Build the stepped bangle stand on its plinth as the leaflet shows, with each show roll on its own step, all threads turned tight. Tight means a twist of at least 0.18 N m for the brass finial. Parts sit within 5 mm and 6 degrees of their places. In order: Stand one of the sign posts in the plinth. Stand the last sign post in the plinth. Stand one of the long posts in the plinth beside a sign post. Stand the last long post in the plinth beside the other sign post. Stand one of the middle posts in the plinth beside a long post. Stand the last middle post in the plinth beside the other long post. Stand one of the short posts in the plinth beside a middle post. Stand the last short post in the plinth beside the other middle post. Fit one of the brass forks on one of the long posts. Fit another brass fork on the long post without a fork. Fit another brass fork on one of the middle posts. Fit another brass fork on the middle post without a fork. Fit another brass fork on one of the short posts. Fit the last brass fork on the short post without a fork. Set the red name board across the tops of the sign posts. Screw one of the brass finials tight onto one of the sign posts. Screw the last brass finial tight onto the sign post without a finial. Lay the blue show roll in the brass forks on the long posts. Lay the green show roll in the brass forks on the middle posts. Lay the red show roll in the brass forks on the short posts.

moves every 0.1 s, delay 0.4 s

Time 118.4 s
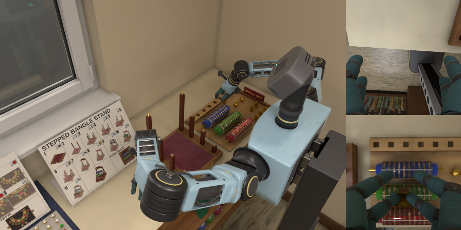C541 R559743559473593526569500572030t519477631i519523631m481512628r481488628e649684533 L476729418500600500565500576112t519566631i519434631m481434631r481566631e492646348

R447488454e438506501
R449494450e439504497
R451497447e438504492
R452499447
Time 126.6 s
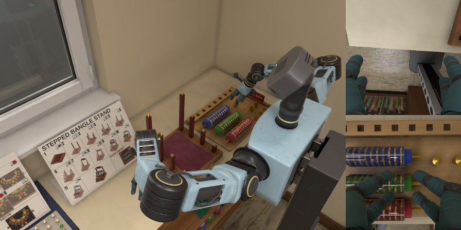C541 R586755571473593525569500572030t519477631i519523631m481522631r481478631e664677524 L476729418500600500565500576112t519566631i519434631m481434631r481566631e492646348

R533526524
R524521519
R517516514
R509509508
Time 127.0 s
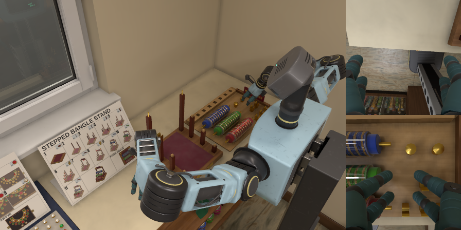C541 R604765581473593525569501572030t519477631i519523631m481522631r481478631e667675521 L477729418500600500565500576112t519566631i519434631m481434631r481566631e492646348

hold
hold
hold
hold
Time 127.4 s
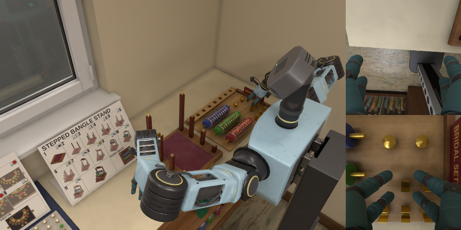C541 R612772588473593525569501572030t519477631i519523631m481522631r481478631e665677523 L477729418500600500565500576112t519566631i519434631m481434631r481566631e492646348

hold
R500499498
R499499497
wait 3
R499505500
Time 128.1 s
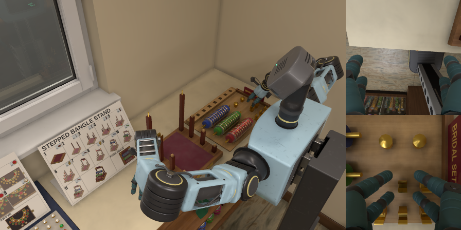C541 R613773588473593526570500572030t519477631i519523631m481522631r481478631e664678523 L477729418500600500565500576112t519566631i519434631m481434631r481566631e492645348

R497512502
R496517503
R496519503
R496516502
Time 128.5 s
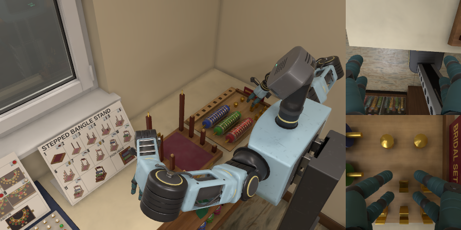C541 R612773588473593526570500572030t519477631i519523631m481522631r481478631e664678523 L477729418500600500565500576112t519566631i519434631m481434631r481566631e492645348

R498512502
R499507501
hold
hold
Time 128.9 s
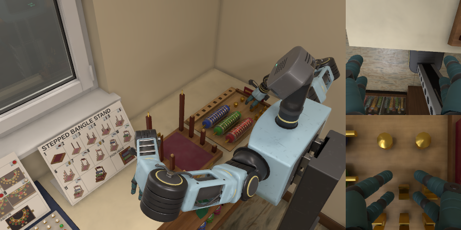C541 R611779589473593526570500572030t519477631i519523631m481522631r481478631e662681525 L476729418500600500565500576112t519566631i519434631m481434631r481566631e492645348

hold
Rm500494501r500506501
Rm500488496r500512496
Rm500488496r500512496
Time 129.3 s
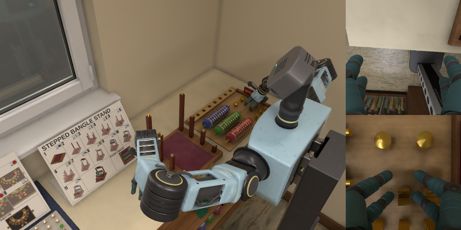C541 R610781590473593526570500572030t519477631i519523631m481522631r481478631e660683527 L477729418500600500565500576112t519566631i519434631m481434631r481566631e492645348

Rm500488496r500512496
Rm500488495r500512495
hold
Rm500489495r500511495
hold
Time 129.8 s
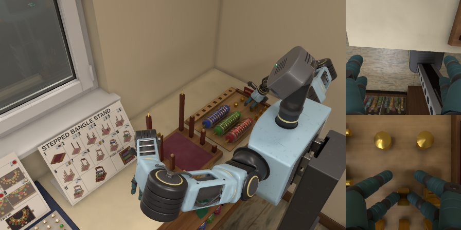C541 R610781590473593526570500572030t519477631i519523631m481513628r481487629e660683527 L477729418500600500565500576112t519566631i519434631m481434631r481566631e492645348

hold
R500493499
R500485499
R500475498
R499468497
R494461495
R487457491e513489490
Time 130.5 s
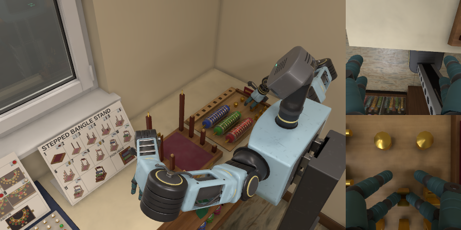C541 R610781590473593526570500572030t519477631i519523631m481512628r481488628e660683527 L477729418500600500565500576112t519566631i519434631m481434631r481566631e492645348

R475457484
R463461477
R454466472
R449472469
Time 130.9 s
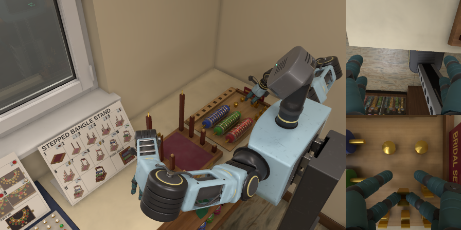C541 R609770589473593526570500572030t519477631i519523631m481512628r481488628e663678524 L477729418500600500565500576112t519566631i519434631m481434631r481566631e492645348

R446475467
R445476466
R445476466
R445476466e476512517
